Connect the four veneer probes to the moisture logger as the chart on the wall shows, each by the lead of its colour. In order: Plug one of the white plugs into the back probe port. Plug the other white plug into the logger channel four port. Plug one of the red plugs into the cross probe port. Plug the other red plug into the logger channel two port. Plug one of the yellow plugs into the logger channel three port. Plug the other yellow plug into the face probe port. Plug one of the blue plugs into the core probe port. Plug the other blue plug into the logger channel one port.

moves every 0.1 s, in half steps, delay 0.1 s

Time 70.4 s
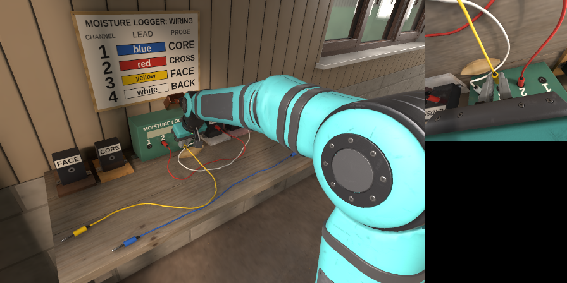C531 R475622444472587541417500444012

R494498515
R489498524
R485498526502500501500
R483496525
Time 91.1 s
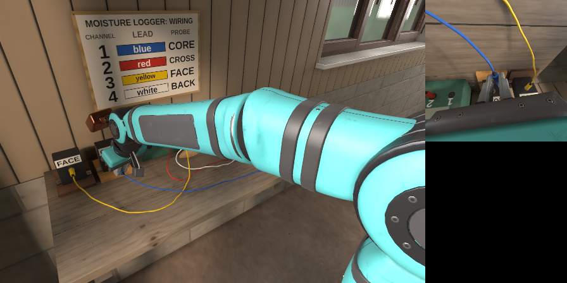C531 R430618398463587533433500426013

R471518547501536499500
R473510543500526500500
R479506537
R485500524
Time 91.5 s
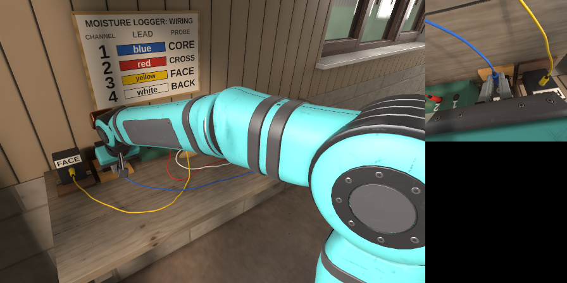C531 R426621406471587540419500441013

R494498513502502501500
hold
hold
hold
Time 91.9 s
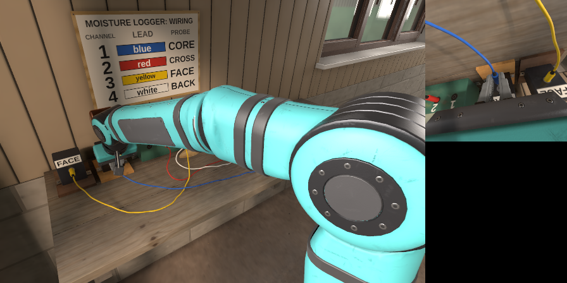C531 R424622409472587541418500443013

R497496508
R491496516500502500500
R486496524
R483498527
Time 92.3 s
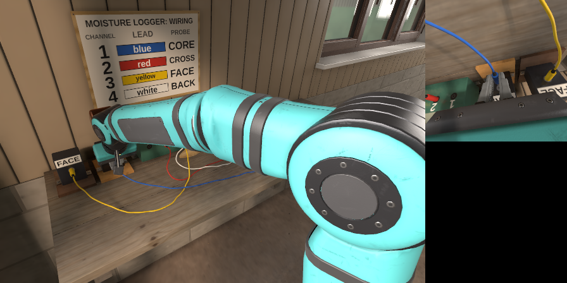C531 R423622410472587541418500443013

R484496528
R482496526
R483496525
R481496528
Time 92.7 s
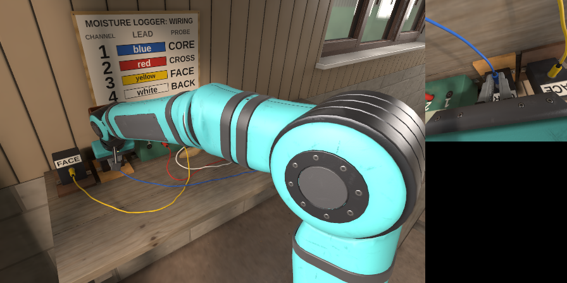C531 R420622415473587541417500444013

R482496527
R481496528
R485496522
hold
